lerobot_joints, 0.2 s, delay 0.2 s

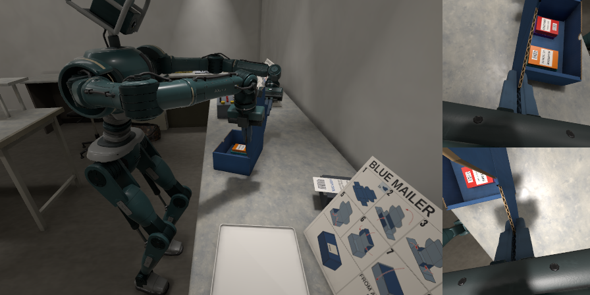R joints 96 34 -97 85 101 -77 -30, 533 -128 187, 5 21 -98, 98 -19 0, 2. L joints 86 31 -95 42 135 -85 -95, 596 194 166, -13 -66 -74, -98 20 -1, 2. Torso joints 400. Base. Camera 586 -865 551, -17 86 -47, 98 18 -4
{"right_j1.pos": 96.4, "right_j2.pos": 34.5, "right_j3.pos": -96.7, "right_j4.pos": 85.0, "right_j5.pos": 101.3, "right_j6.pos": -76.6, "right_j7.pos": -29.8, "right_grip.pos": 2, "left_j1.pos": 86.1, "left_j2.pos": 30.5, "left_j3.pos": -94.7, "left_j4.pos": 41.6, "left_j5.pos": 135.5, "left_j6.pos": -84.7, "left_j7.pos": -95.4, "left_grip.pos": 2, "t1.pos": 399.7, "forward.pos": 0.0, "left.pos": 0.0, "turn_left.pos": 0.0}

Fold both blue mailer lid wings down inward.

{"right_j1.pos": 97.1, "right_j2.pos": 35.7, "right_j3.pos": -97.5, "right_j4.pos": 89.4, "right_j5.pos": 99.3, "right_j6.pos": -74.9, "right_j7.pos": -17.1, "right_grip.pos": 0, "left_j1.pos": 86.2, "left_j2.pos": 39.4, "left_j3.pos": -94.9, "left_j4.pos": 57.8, "left_j5.pos": 134.0, "left_j6.pos": -72.8, "left_j7.pos": -83.5, "left_grip.pos": 0, "t1.pos": 401.5, "forward.pos": 0.0, "left.pos": 0.0, "turn_left.pos": 0.0}
